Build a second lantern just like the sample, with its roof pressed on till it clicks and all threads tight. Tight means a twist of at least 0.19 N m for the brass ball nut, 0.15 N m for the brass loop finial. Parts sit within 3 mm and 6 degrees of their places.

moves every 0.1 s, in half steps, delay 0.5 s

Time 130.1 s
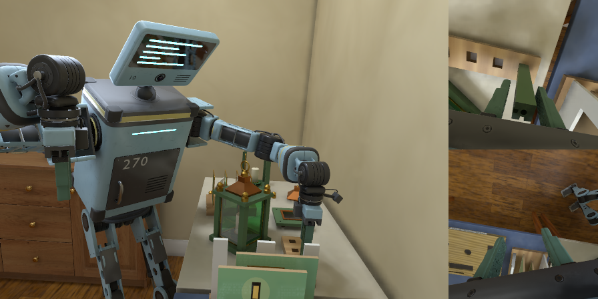C514 R428563400501600499462501592056e362542422 L569627477500600500498500400041e546571551

hold
L500488500
L500474500
L500452500
L500432502
L500412502
L500402500
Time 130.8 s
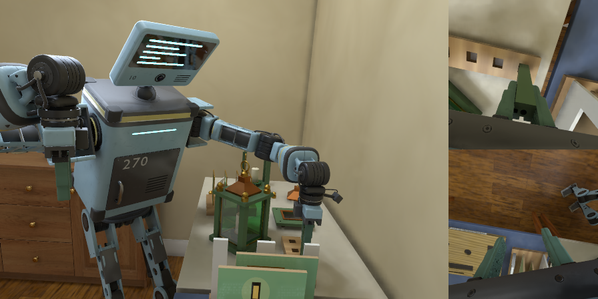C514 R428563399501600499462501592056e362543422 L569627477500600500498500400022e546570551

L500398500
L500400500
L500402500
L500408500
L498424500
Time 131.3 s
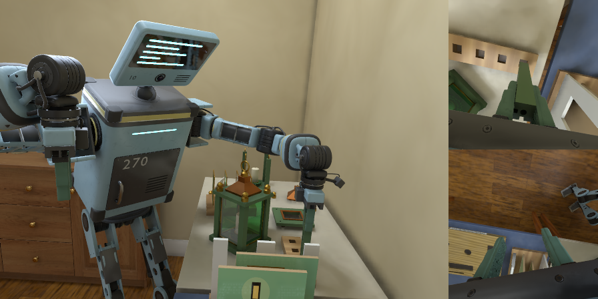C514 R428563400501600499462501592056e362542422 L569610477500600500498500400022e547561550

L498440500
L500460500502500500500
L502476500
L500490500e496486498
hold
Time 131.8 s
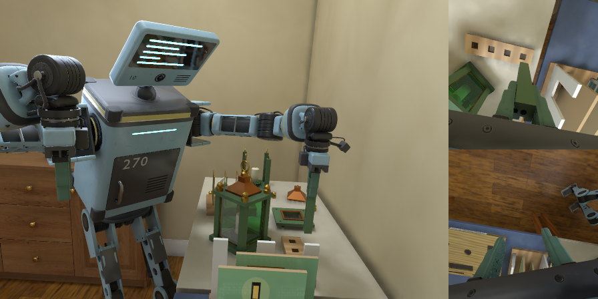C514 R428563399501600499462501592056e362542422 L569584477500600500498500400022e545548547

hold
L500502500
B500500501
B499501506
B496503516
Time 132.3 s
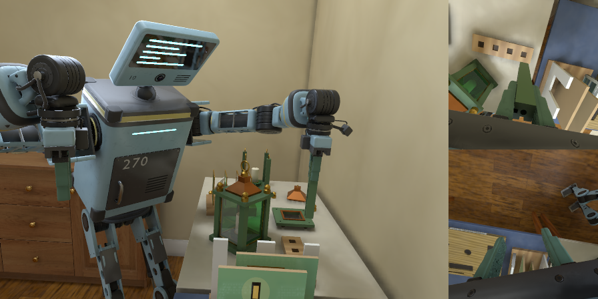C514 R428563399501600499462501592056e362542422 L569576477500600501498501400022e543543546

B493505528
B490507539
B487509549
B485510558
B483511566
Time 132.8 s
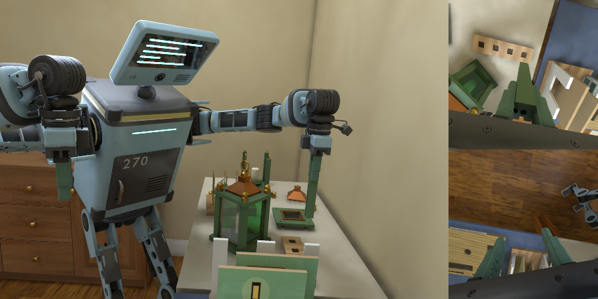C514 R430563400501600500461501592056e365542421 L570576479500600501499501400022e543543549

B482512571
B480513576
B480514578
B480514579
B480513578
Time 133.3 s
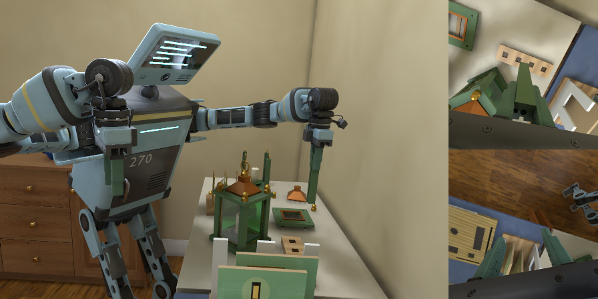C514 R455563412501600500445501584056e390542422 L579576515500600501517501401022e540543582

B480512574
B482511569
B484511563
B486510555
B488508547
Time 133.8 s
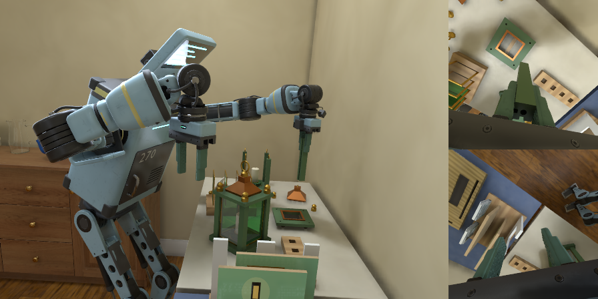C514 R491563441501600500424501565056e426542432 L581576575500600501544501410022e524543628

B491506536
B494505525
B497503513
hold
hold
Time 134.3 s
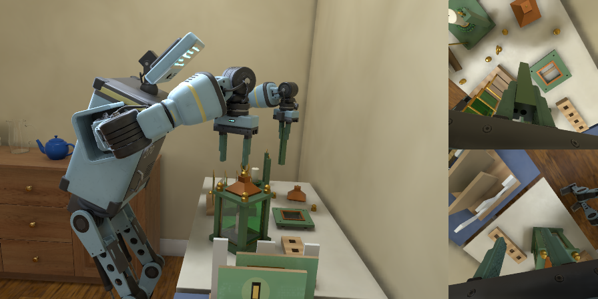C514 R512563469501600500411501546056e447542444 L570576620500600500563501422022e506543655

hold
hold
hold
hold
hold
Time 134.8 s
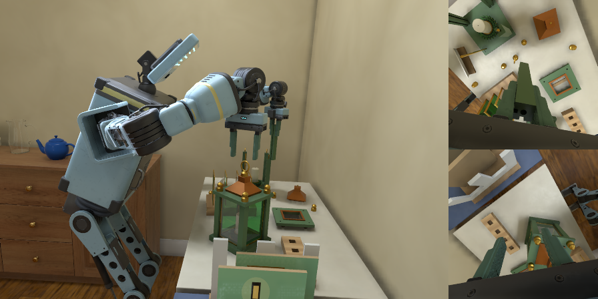C514 R518563481501600500408501539056e456542450 L563576635499600500569501428022e497543666

hold
hold
Le498488502
Le494478505
Le496478502
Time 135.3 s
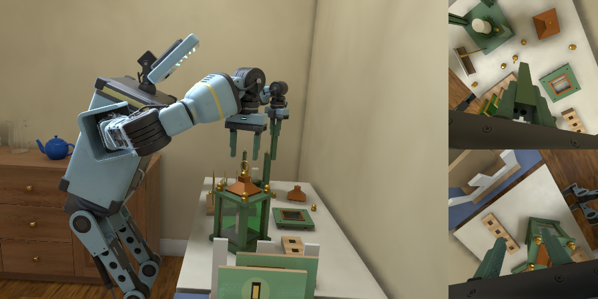C514 R518563481501600500408501539056e456542450 L564576635499600501569501428022e497543666

hold
hold
hold
hold
L494500505500508500500
L491498509500520500500e495494516
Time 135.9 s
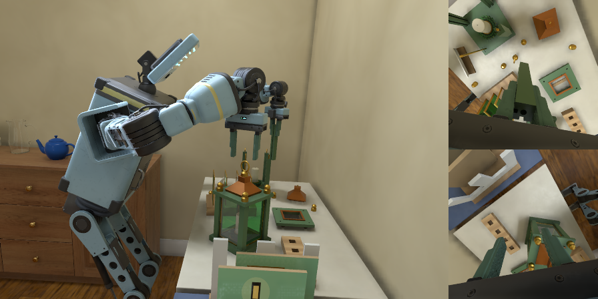C514 R518563481501600500408501539056e456542450 L564576635499600501569501428022e496540666

L483494516500536500500e491492529
L476492522500552500500
L470492529500564500500
L467490531500572500500
L467490531500574502500
L467492531500576502500e478492544
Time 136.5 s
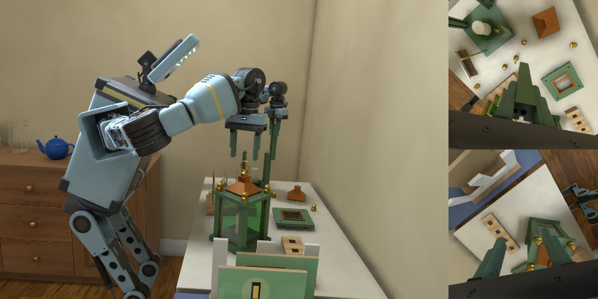C514 R518563481501600500408501539056e456542450 L562576636500600501561501421022e495539670

L467492531500576500500e476486544
L465490531498576500500e474488545
L465490531498574502500
L467488533500574500500e473490539
L467492531500576500500e473488537
